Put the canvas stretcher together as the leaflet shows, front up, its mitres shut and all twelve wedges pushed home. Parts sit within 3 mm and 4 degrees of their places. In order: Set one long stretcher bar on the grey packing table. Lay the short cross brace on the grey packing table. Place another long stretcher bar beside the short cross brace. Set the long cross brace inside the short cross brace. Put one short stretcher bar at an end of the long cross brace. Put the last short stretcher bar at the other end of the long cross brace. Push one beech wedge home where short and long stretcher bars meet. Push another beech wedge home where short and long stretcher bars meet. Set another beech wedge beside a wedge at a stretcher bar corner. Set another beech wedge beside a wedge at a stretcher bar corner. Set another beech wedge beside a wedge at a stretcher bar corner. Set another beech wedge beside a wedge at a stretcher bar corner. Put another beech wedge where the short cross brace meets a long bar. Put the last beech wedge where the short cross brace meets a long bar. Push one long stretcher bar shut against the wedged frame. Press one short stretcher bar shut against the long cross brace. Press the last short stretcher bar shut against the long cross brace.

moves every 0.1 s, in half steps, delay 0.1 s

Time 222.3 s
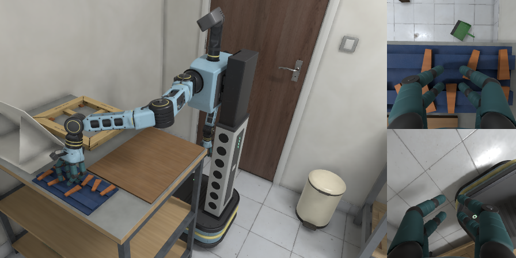C533 R546821662500600500543500410020t519482631i519518631m481518631r481482631e556692679 L393694445484595473414500551027t519522631i519479631m481478631r481522631e477634475

Lm500511499r500489499
Lm500511499r500489499
Lm500512498r500488498
Lr500487497
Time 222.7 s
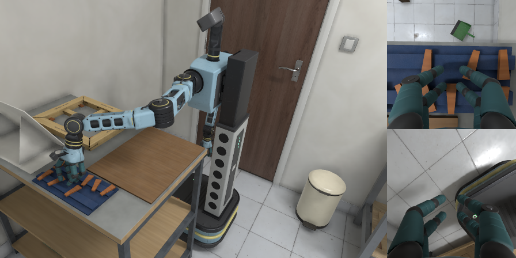C533 R546821662500600500543500410020t519482631i519518631m481518631r481482631e556692679 L393694445484595473414500551027t519522631i519479631m481483632r481517632e477634475

Lm500512496
hold
Lm500513496
hold
hold
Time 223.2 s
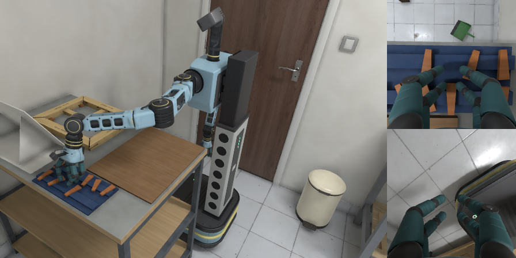C533 R546821662500600500543500410020t519482631i519518631m481518631r481482631e556692679 L393694445484595473414500551027t519522631i519479631m481484633r481516633e477634475

L502482500e500504498
L503468508e504504498
L507460543500502500500e515502494
L511462584500504500500e523498492
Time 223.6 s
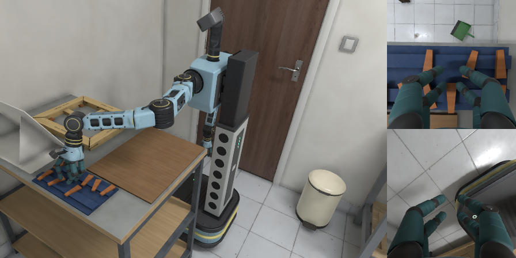C533 R546821662500600500543500410020t519482631i519518631m481518631r481482631e556692679 L393691447484595473414500551027t519522631i519478631m481484633r481516633e478634474

L514468614500506500500e523498494
L516472629500506500500e517498496
L518478635500506500500e508500497
L517480637500506500500
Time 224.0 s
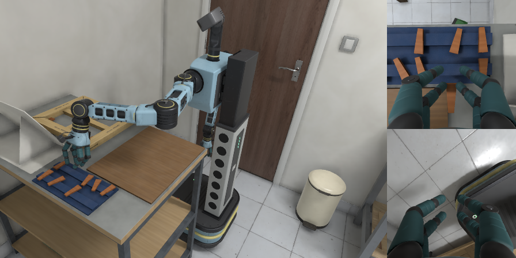C533 R546821662500600500543500410020t519482631i519518631m481518631r481482631e556692678 L395686466482595473416500554027t519522631i519478631m481484633r481516633e481634474

L517482637500506500500
L517484637500506500500
L517488637500506500500
L517490639500506500500
